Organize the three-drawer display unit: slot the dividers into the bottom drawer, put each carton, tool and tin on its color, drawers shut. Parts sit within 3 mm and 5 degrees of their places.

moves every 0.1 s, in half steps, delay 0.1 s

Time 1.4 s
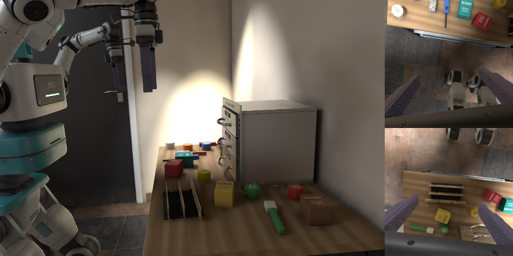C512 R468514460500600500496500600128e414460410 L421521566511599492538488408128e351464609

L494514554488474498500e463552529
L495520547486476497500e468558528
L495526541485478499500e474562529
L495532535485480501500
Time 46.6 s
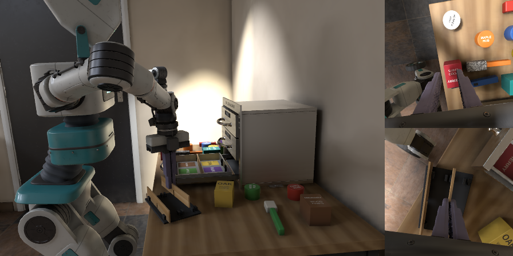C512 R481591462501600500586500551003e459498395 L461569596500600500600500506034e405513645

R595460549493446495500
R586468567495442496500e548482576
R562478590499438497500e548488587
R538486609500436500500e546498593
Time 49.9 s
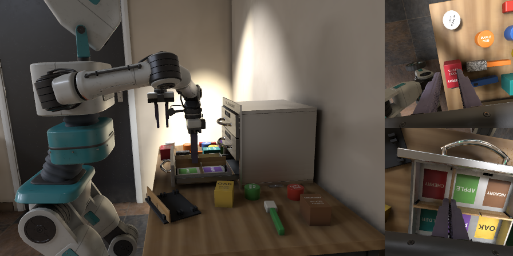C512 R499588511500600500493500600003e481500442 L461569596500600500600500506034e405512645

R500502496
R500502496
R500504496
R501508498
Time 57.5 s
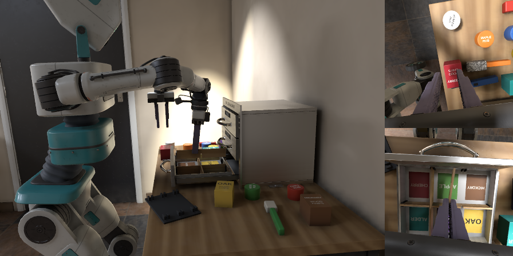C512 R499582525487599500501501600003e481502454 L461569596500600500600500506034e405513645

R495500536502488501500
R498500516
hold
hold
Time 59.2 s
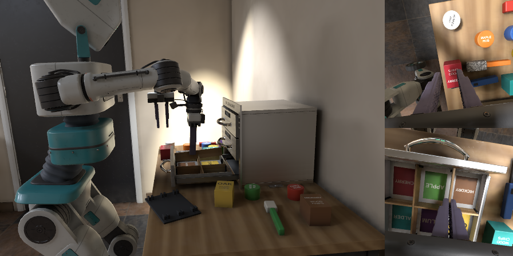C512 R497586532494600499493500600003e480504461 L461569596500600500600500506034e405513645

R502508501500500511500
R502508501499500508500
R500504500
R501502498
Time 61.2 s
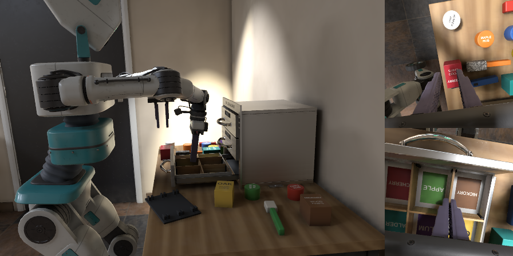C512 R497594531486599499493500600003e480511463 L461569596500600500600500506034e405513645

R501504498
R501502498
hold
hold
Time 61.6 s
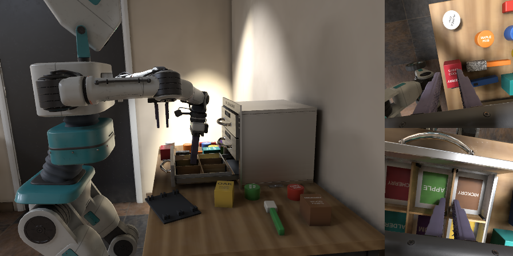C512 R498595531486599499493500600016e481511463 L461569596500600500600500506034e405513645

hold
hold
hold
R502478501
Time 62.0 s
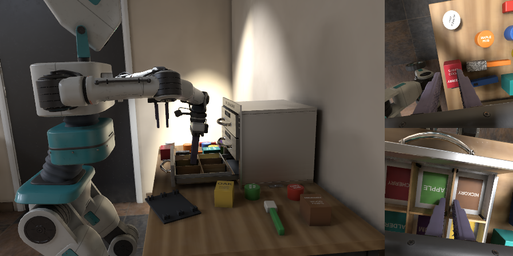C512 R498595531486599499493500600016e481511463 L461569596500600500600500506034e405513645

R506456500500502500540
R508448490501508498540e501462485
R510454474500518494540
R515462444505540487540
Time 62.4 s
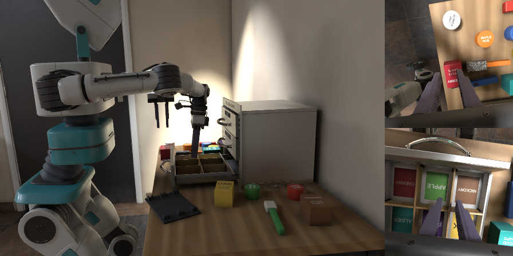C512 R499586529488599500497500600039e481506462 L461569596500600500600500506034e405513645

R520468415508562484524
R523476395512574485500
R527486390514580491500
R533498391515584499500
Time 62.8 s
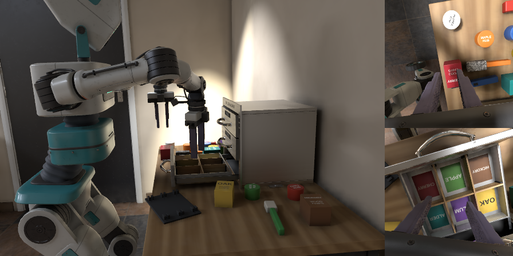C512 R503580510502600510543490590074e480497438 L461569596500600500600500506034e405513645

R538506390514586508500
R542512390513584511500e463506407
R543516392514582514500e461508418
R544518397513580516500
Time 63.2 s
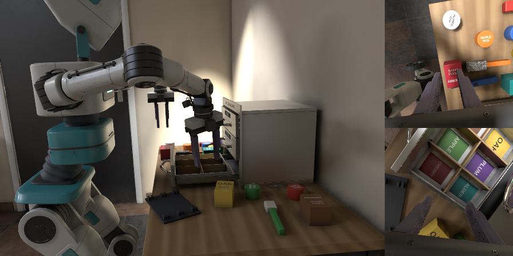C512 R512581487506598519588486545074e472497413 L461569596500600500600500506034e405512645

R542520402511576517500
R535518419509564516500
R530514434508550514500
R520510454505534508500
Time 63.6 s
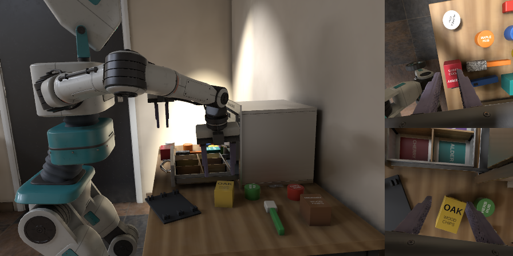C512 R520585467505597524600496493074e465501400 L461569596500600500600500506034e405513645

R513506471502522505500
R508502486499512502500
hold
hold
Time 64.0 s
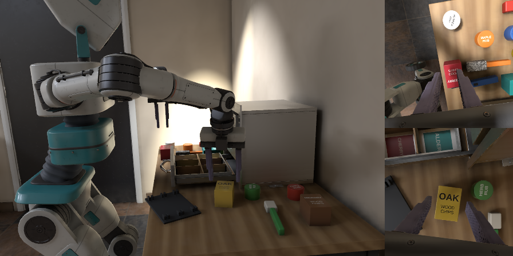C512 R523586461505597525598500478074e463503397 L461569596500600500600500506034e405513645

R500518500
R500536500
R498540499
R500532500500498500478
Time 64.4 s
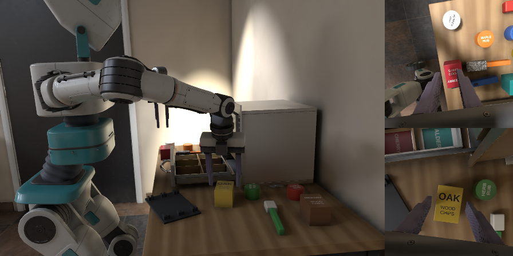C512 R522591461505597525598500479074e464505398 L461569596500600500600500506034e405513645

R500520500
hold
hold
R500500500
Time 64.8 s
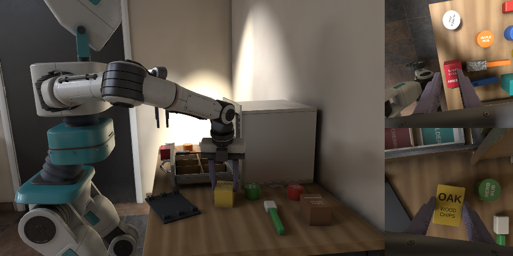C512 R522595461505597525598500480055e464507398 L461569596500600500600500506034e405513645

hold
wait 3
R499482502500502500500
R496462509500506500500
R487442534499520502500e500462506
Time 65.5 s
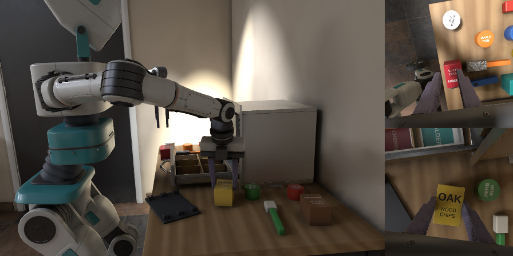C512 R522592462505597525598500478055e464506398 L461569596500600500600500506034e405513645

R477434560498534506500
R471434581498544506500
R467442597498550506500
R465456609498554506500
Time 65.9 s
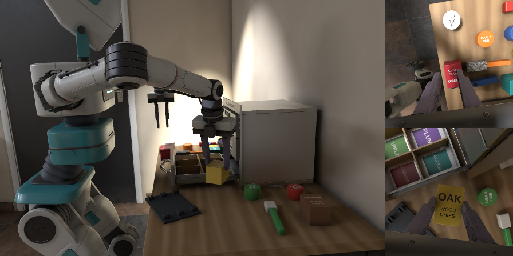C512 R517579476509597522588502453055e466497402 L461569596500600500600500506034e405513645

R465470619497554503500e535448593
R467482625497554503500
R469490625497556501500
R475496627500556500500
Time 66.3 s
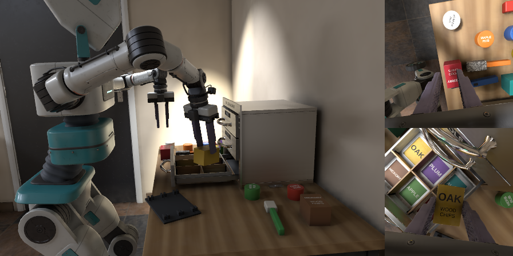C512 R510573502514598514562502422055e473487422 L461569596500600500600500506034e405513645

R481500628501554498500
R493502626500552496500
R506506618500550494500e491502642
R519510595501540492500e485512618
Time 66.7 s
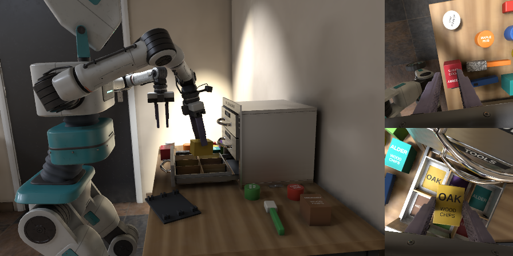C512 R507573529520598506527500404055e477484452 L461569596500600500600500506034e405513645

R527512570502530490500
R524518539502518494500
R514522518501508496500
R507514505
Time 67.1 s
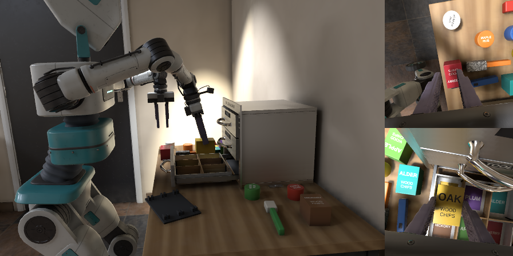C512 R512577542525597501507500400055e474488472 L461569596500600500600500506034e405513645

hold
hold
hold
R513506501
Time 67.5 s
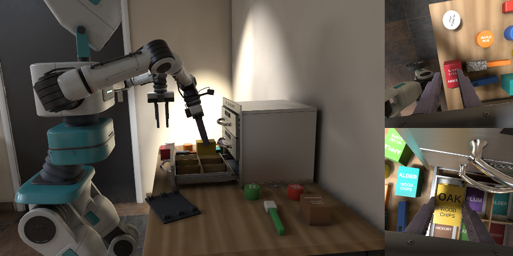C512 R512578543526597502507500400055e474489473 L461569596500600500600500506034e405513645

R523514502
R518524503
R510528502
R506530500
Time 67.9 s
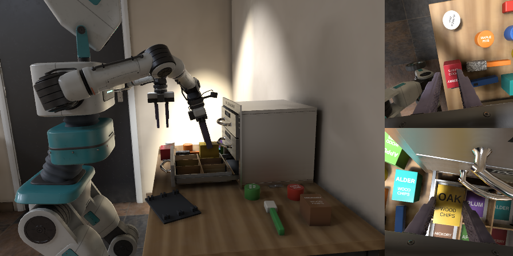C512 R516582543525597502507500400055e475492475 L461569596500600500600500506034e405513645

R502532501
R500528500
R500522500500500500510
R500514500500500500508
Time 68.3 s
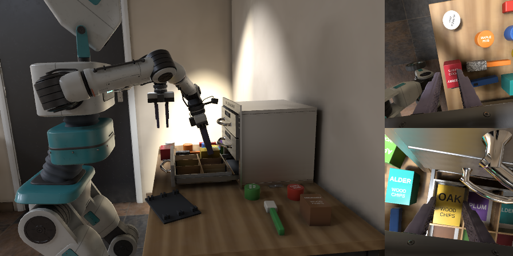C512 R516588543526597502507500400055e475496476 L461569596500600500600500506034e405513645

R500506500
hold
hold
hold
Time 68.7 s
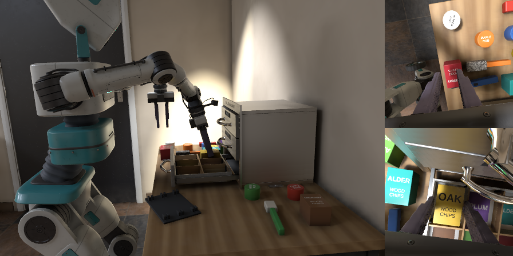C512 R516589543526597502507500400063e475497476 L461569596500600500600500506034e405513645

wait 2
R498496499 L504500500500502500540
R494476500 L523506492501514498500
R488456498 L543512482500532494500
R483454483 L570520473503554486500
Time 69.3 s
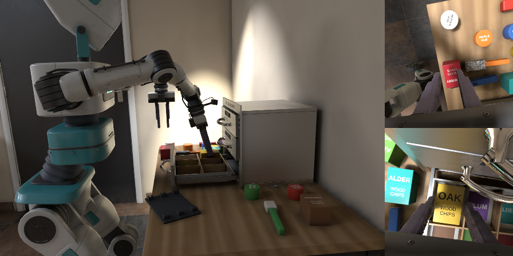C512 R516587543526597502507500400063e475496475 L463569595501600500600499502035e407513644

R478462462499500502500 L590526466506570483500
R472472427500500506500 L603530460509576482500
R465478397499500508500 L608530458512580481500
R459482379499500508500 L609530456517580479500
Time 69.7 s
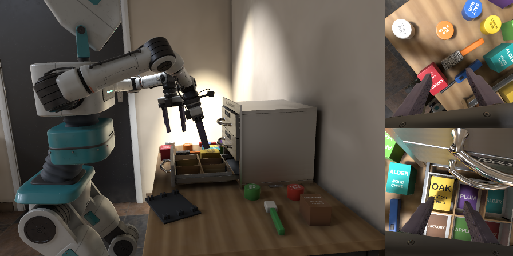C512 R511579534524597502507500400063e476487465 L481575588512599501589490456074e421516640

R456486374498500510500 L606530457519580479500
R457488372498500512500e483470382 L603530460521576480500e561510463
R458490370498500512500e474476383 L598528463522570483500
R456490370498502510500 L582522469521560484500
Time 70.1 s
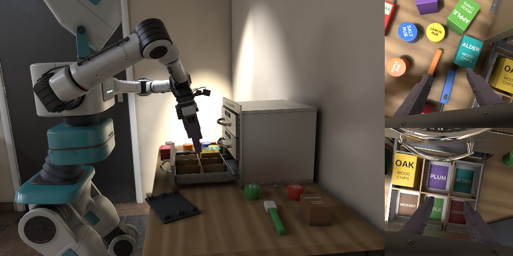C512 R502575508518598502507500400063e474478440 L504582579526597502547489412074e436520633

R458490370498500510500 L565518476518548487500
R458492370496500509500 L545512483512532490500
R458492368496500511500 L530508490507520492500
R458490370498500512500e428540376 L515504495
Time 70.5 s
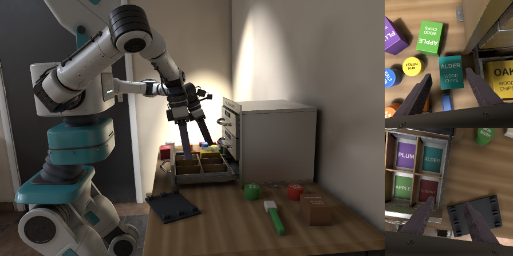C512 R492573480512599502507501400063e464477412 L519586573535593503512499401074e444522626

R458490370498500510500e417564376
R458492370496500509500e409572390 L500498500500500500500
R459492377496500509500
R465494395496500509500
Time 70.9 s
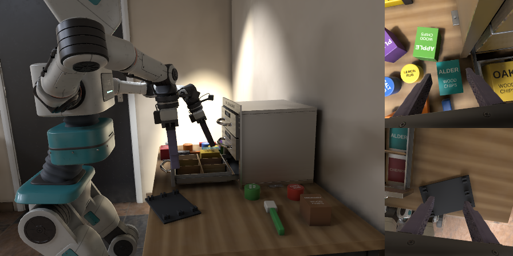C512 R483570453506600501507501400063e446489386 L520586572537593503507500400074e444522626

R473496413497500507500e430560454
R481498437
R486498458497502503500
R493498480497500503500
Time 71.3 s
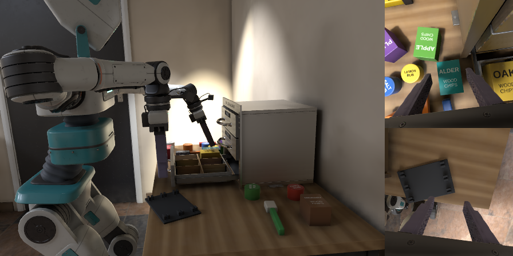C512 R477569434502600501507501400063e429502375 L520586572537593503507500400074e444522626

R498500493
hold
hold
L500518500
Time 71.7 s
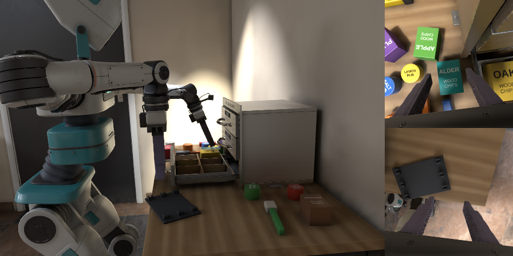C512 R476569432500600500507500400063e427503374 L520586572537593503508500400074e444522626

L498536499
L498540499
L501532498500500500478
L500520500
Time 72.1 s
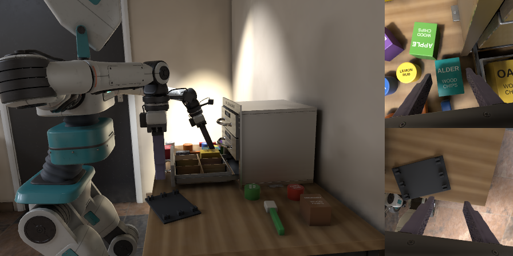C512 R476569432500600500507500400063e428503374 L520592572537593503508500400074e444524625

L500508500
hold
hold
hold
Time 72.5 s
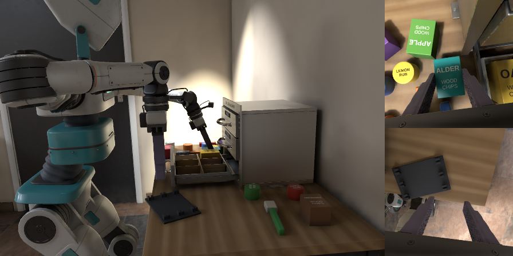C512 R476569432500600500507500400063e428503374 L520595572537593503508500400055e444525625

hold
L500500500500500500496
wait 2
L500482500
L497462497
L486436480504500500500
L474418462506500500500
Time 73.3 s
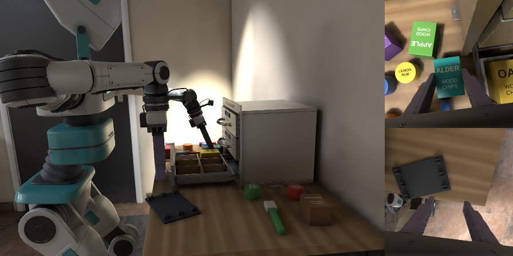C512 R476569432500600500507500400063e428503374 L520591572537593503508500400055e444524625

L467416440506500500500
L465426424504498501500
L468446411503498503500
L472464399
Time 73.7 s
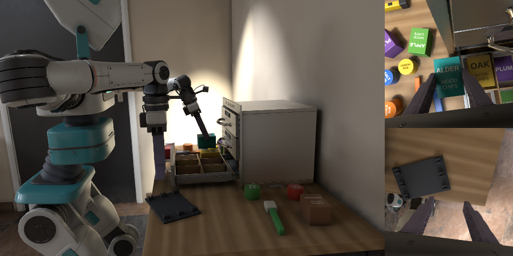C512 R476569432500600500507500400063e428503374 L513574560537593507508504400055e451517620

L477484386497500503500
L482496380495500502500
L492506377495500502500
L502512377496500500500
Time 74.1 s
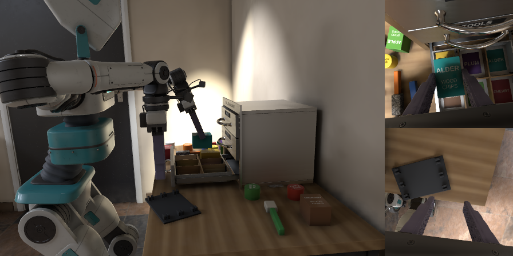C512 R476569432500600500507500400063e428503374 L508569536535594507509504400055e463515603

L515516384496502499500
L525518396495502496500
L532520418
L532520439498502495500
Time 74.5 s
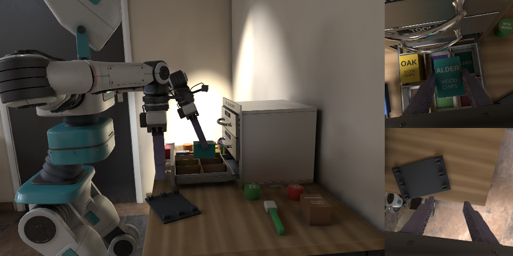C512 R476569431500600500507500400063e428503374 L510572511535594505508502400055e470516581

L522522466
L512522485
L505514498498502499500
hold
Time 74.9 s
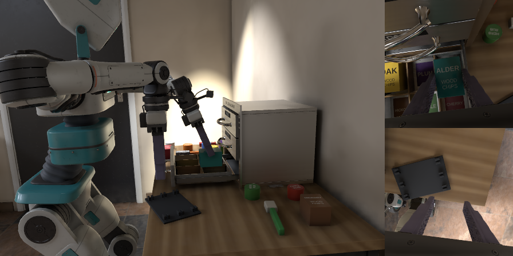C512 R476569432500600500507500400063e428503374 L515577502537593504508501400055e471518572

hold
hold
L513506501
L523512502
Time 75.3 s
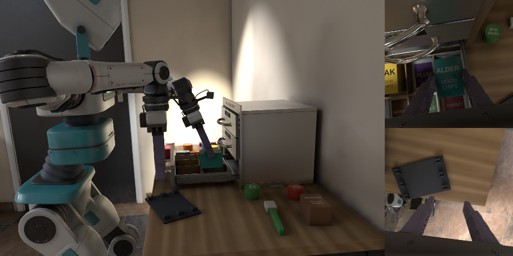C512 R476569432500600500507500400063e428503374 L515578502537593503507500400055e471518573

L521520502
L513526501
L504532500
L502532501
